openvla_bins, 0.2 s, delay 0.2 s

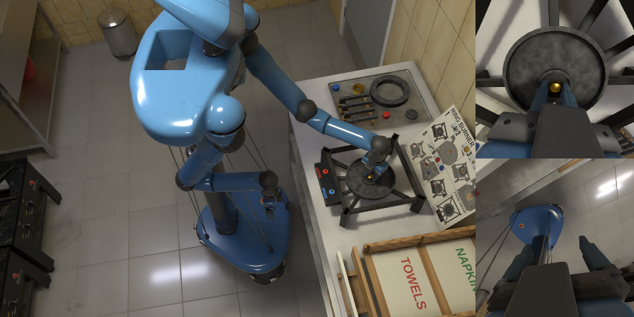R 142 202 1820, 12 54 84, -12 84 -52, 94. L 560 70 1818, 12 54 84, -66 -59 47, 28. Base. Camera 1716, -12 -54 -83

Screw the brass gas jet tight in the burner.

128 128 128 128 128 128 255 128 128 128 117 79 54 78 128 128 128
